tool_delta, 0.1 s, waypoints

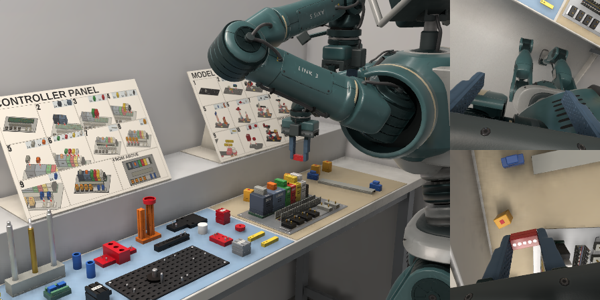R 240 505 1694, 0 100 1, 83 0 -55, 35. L 243 221 1140, 0 100 0, 53 0 85, 110. Base. Camera 1416, 0 28 96, 100 0 0

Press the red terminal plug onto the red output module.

R389522499500500517465 L501500500 B500500500
